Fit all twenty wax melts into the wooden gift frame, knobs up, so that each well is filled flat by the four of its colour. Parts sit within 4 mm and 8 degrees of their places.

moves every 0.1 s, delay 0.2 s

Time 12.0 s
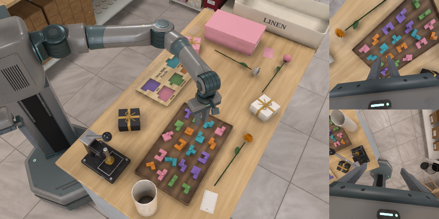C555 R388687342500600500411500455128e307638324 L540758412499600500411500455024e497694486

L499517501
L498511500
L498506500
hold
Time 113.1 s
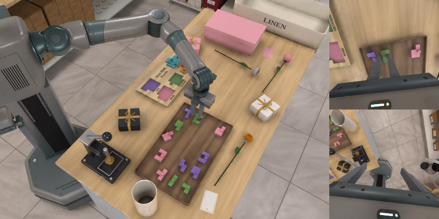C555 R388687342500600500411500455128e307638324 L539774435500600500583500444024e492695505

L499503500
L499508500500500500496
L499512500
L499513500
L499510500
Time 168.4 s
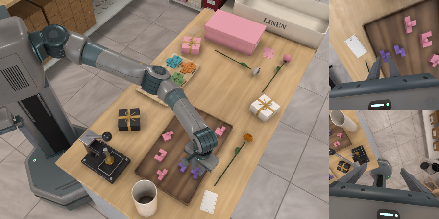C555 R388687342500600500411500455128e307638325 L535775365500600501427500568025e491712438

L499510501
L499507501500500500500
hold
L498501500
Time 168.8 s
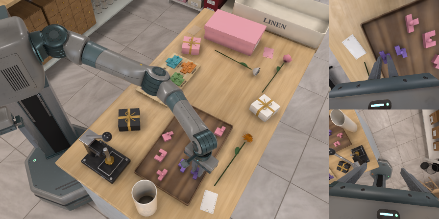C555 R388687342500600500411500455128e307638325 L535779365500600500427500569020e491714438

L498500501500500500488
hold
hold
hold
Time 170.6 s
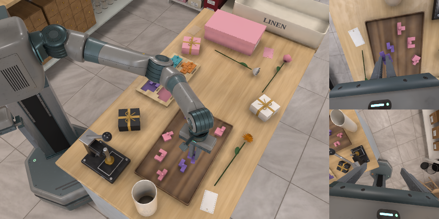C555 R388687342500600500411500455128e307638325 L529756378501600499412501548012e496708456

L465498567501480502500
L465499567501480502500
L465499567500480502500
L466499568500479501500
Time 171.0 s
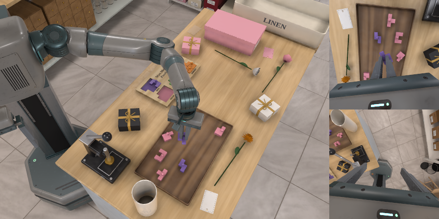C555 R388687342500600500411500455128e307638324 L519755399501600500404501527012e497705480

L466498567500479501500
L465498567500479501500
L465499567500479501500
L465499567500479501500e471442562
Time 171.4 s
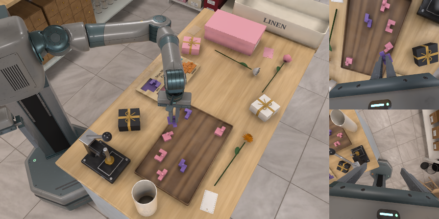C555 R388687342500600500411500455128e307638324 L509755421501600500400501504012e493693504

L466499567500479501500e466442558
L466499567500479502500e461444555
L466499567500479502500e457446552
L466499567500479501500e453449548
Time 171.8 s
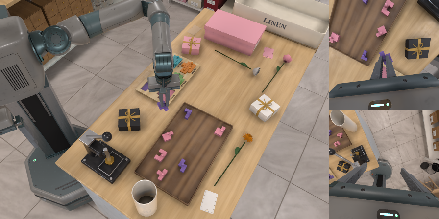C555 R388687342500600500411500455128e307638324 L498755442501600500402501481012e482674525

L466499567500479501500e449452545
L466500566500480501500e447458542
L467503564500480501500e447464537
L471511557500481500500e455474530
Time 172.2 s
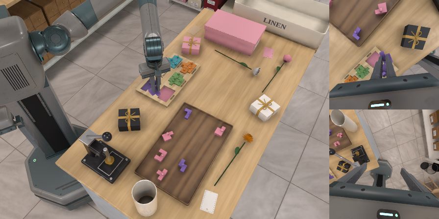C555 R388687342500600500411500455128e307638324 L488755463500600500409500459012e466658540

L475521548500483500500
L482529535500485500500
L488533523501487500500
L493531513501490500500
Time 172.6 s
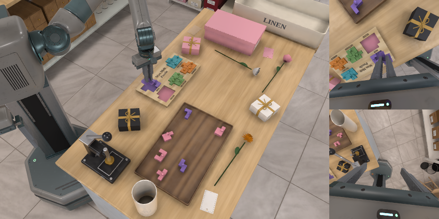C555 R388687342500600500411500455128e307638324 L480761479500600499419500442012e453651549

L496527506501493500500
L497520503
L498514501
hold
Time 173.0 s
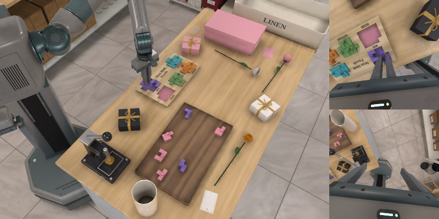C555 R388687342500600500411500455128e307638324 L479770482500600500424500435012e455653548

hold
hold
hold
hold
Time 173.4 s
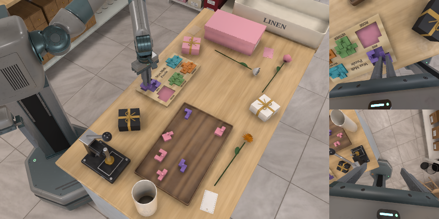C555 R388687342500600500411500455128e307638324 L478772482500600501425500434012e457654547

hold
L499500501
L499502502
L499505502
L499506502
L499507501
L499506501
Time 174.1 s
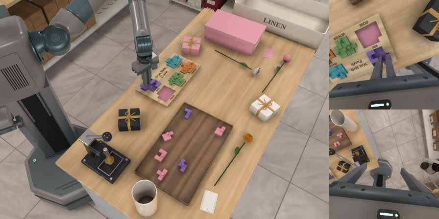C555 R388687342500600500411500455128e307638324 L479774483500600500425500434012e457654547

L498506501
L498506500
L498507500
L499507500
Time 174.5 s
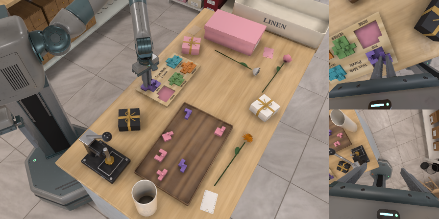C555 R388687342500600500411500455128e307638324 L479776483500600501425500434012e458655546

L499507501
L499506501
L499504500
hold
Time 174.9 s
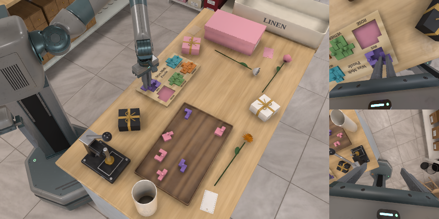C555 R388687342500600500411500455128e307638324 L478779483500600500425500434012e460657545

hold
hold
L499501500500500500510
L499501500500500500508
hold
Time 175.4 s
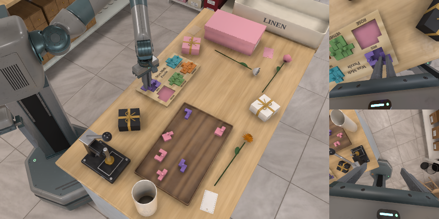C555 R388687342500600500411500455128e307638324 L479779483500600501425500434016e460657545

L499496501
L499489501
L501479499500497499500
L503470497500492499505
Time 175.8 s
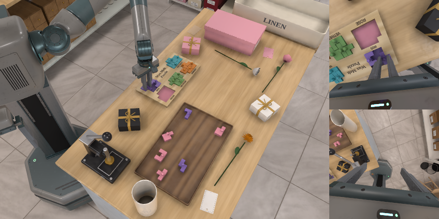C555 R388687342500600500411500455128e307638324 L478779483500600500425500434020e460656545

L511468490500486500500
L521471481500480500500
L532478473499477500500
L538486468499476500500
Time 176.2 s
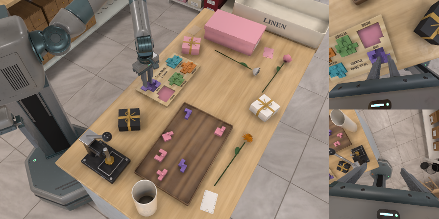C555 R388687342500600500411500455128e307638324 L481770481500600501431501427025e458653546

L541493466499475500500
L541496465500475500500
L541498465500475499500
L541498464500475499500
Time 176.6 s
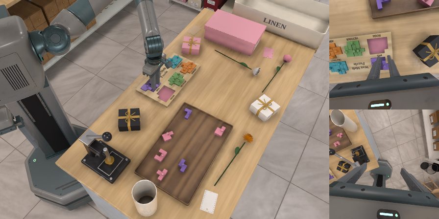C555 R388687342500600500411500455128e307638324 L493766471500600500453500412025e467659540

L542499464500475499500
L542499464500475499500
L542499465500475499500
L541499465499475499500
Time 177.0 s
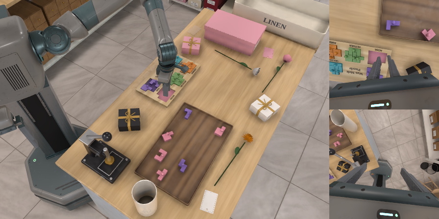C555 R388687342500600500411500455128e307638324 L507766460500600500480500402025e477668531

L538501467499477499500
L535503470500478499500
L530506474500481499500
L526509478500483499500
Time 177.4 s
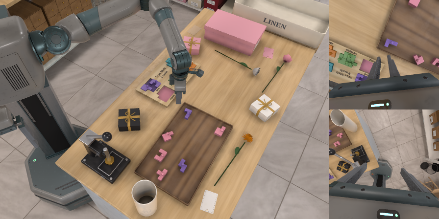C555 R388687342500600500411500455128e307638324 L520766448500600500507500400025e485678521

L519512484500486499500
L512515490500489499500
L505515495
L501512498
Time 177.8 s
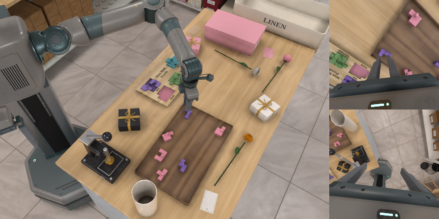C555 R388687342500600500411500455128e307638324 L529770442499600501525501403025e489686514

L499508500
L499504501500499500500
hold
hold
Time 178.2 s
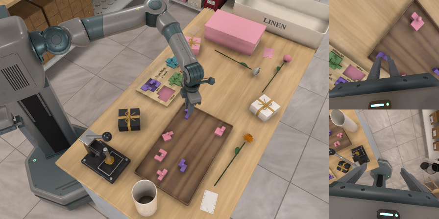C555 R388687342500600500411500455128e307638324 L530774441500600501529500404025e489687513

hold
hold
L498501500
L498506500499500500495
L499511500
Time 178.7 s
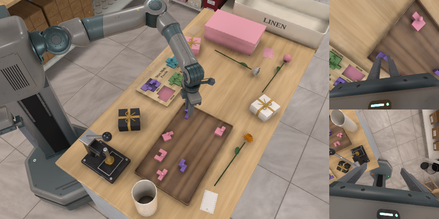C555 R388687342500600500411500455128e307638324 L530774441500600501530501405025e489687513

L499512500
L499510500
L499506500500500499500
L498503500
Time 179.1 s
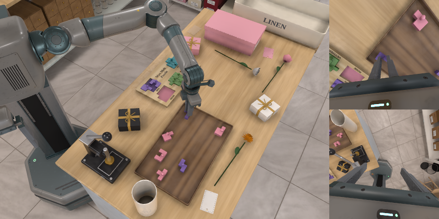C555 R388687342500600500411500455128e307638324 L530778440500600500530500405020e489688513

L498501500500500500488
L498500501500500500500
L499499501
hold
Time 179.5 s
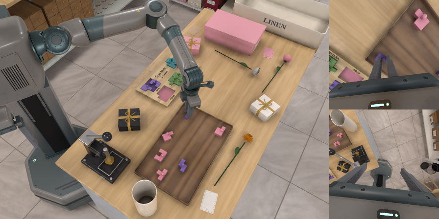C555 R388687342500600500411500455128e307638324 L530779440500600500530500405012e490689512

hold
L499499501500500500495
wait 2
L499493500
L498486500
L498475500500504500500
L498467501500509500500
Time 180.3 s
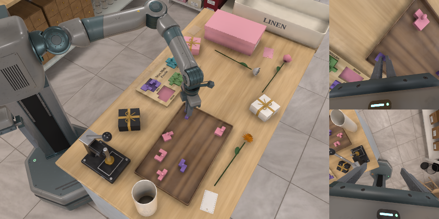C555 R388687342500600500411500455128e307638324 L530778440500600500530500404012e489688513

L497462502500520500500
L495460505500530500500
L491461509500537500500
L486464513500540500500
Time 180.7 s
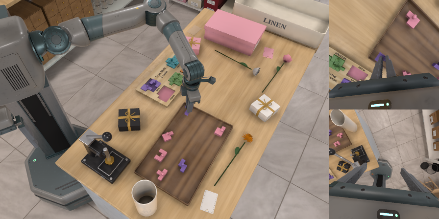C555 R388687342500600500411500455128e307638324 L529767441500600500512500401012e488685515

L481469518500541500500
L477475523500542500500
L473483527500542500500
L471489529500543500500e481476525
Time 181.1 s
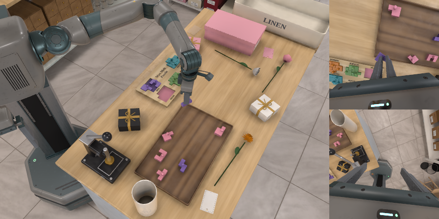C555 R388687342500600500411500455128e307638324 L525757446500600500468500405012e485678521

L470494530500543501500
L470497530501542501500
L470498531501542501500
L469499531500542500500
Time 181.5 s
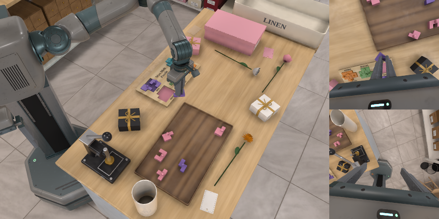C555 R388687342500600500411500455128e307638324 L516755455500600500428500431012e478669530

L469498531500542500500
L469498531500542500500
L470498530500543500500e475486522
L470499530500543501500e474488523
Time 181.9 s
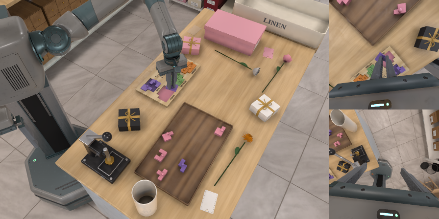C555 R388687342500600500411500455128e307638324 L506755465501600500404501471012e469662538

L470499530500543501500e473489523
L469499531500542501500e472489521
L469499531500542500500e470489521
L469499531500542500500e469491521
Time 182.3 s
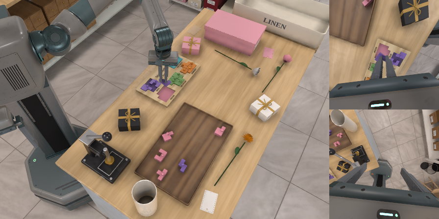C555 R388687342500600500411500455128e307638324 L497755474500600500402500518012e460657546

L470501530500542500500e469492521
L470504529500542500500e470494519
L472510528500542500500e473497517
L475516525501541500500e479500514
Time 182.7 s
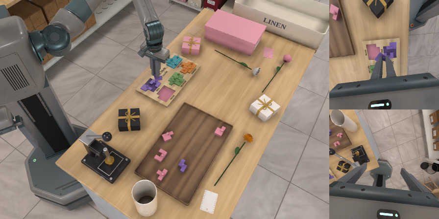C555 R388687342500600500411500455128e307638324 L488755484500600500420500560012e449654553

L480521521501538500500e487503510
L485524515500535500500e495506505
L489524510500531500500e501507502
L492523506500527500500e505508500
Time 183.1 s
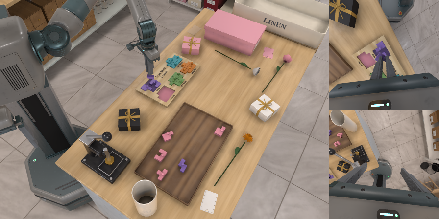C555 R388687342500600500411500455128e307638324 L481762491500600500453500588012e443655557

L495520503500520500500
L497518502500514500500
L499514501500508500500
L499511501
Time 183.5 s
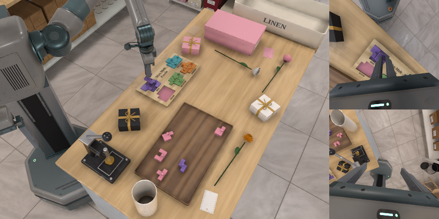C555 R388687342500600500411500455128e307638324 L480769492500600500477500597012e445657557

hold
hold
hold
hold
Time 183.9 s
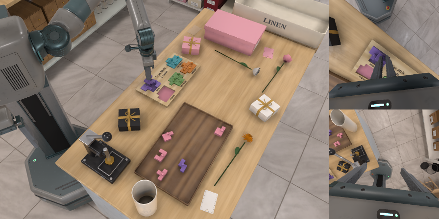C555 R388687342500600500411500455128e307638324 L480772493500600500480500598012e447658556

hold
L499502500
L499504501500501500500
L499506501
L498506501
L498506501
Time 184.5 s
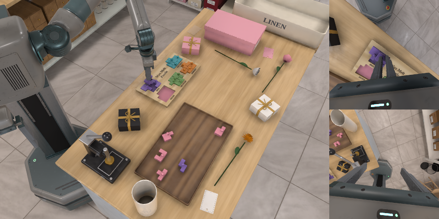C555 R388687342500600500411500455128e307638324 L480773493500600500481500598012e447658556

L498507501
L499507500
L499507500
L499506500
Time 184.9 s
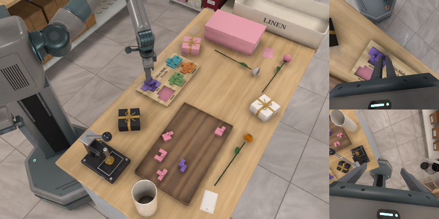C555 R388687342500600500411500455128e307638324 L480775493500600500481500598012e449659555

L499506501
L499506501
L499505501
hold
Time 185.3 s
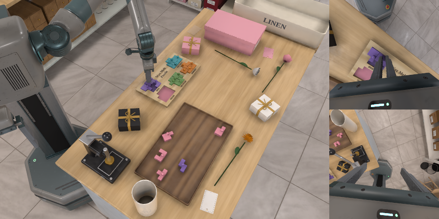C555 R388687342500600500411500455128e307638324 L480778493500600500481500598012e450660555

hold
hold
L498500500500500500510
L498500500500500500508
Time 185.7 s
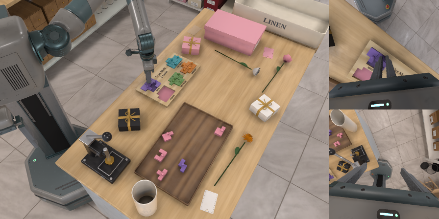C555 R388687342500600500411500455128e307638324 L480779493500600500481500598012e450660554

hold
hold
L499497500
L499490500
L500481498
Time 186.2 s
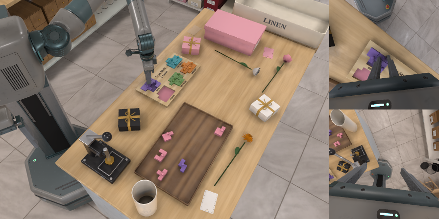C555 R388687342500600500411500455128e307638324 L480779493500600500481500598022e450660554

L502471492
L505466482500500499504
L511469465
L516477449500499500500
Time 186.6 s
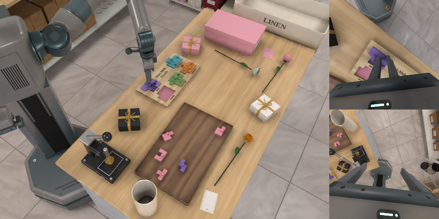C555 R388687342500600500411500455128e307638324 L480773491500600500481500598020e449657554

L520487438
L522494433
L522498431500499500500
L522499431
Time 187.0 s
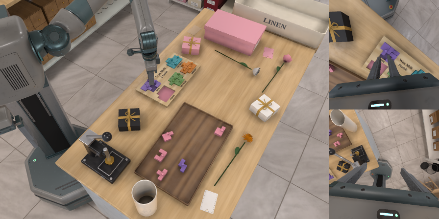C555 R388687342500600500411500455128e307638324 L486766476500600501480499598024e462662545

L521499430
L521498430499499499500
L522499430
L522499431
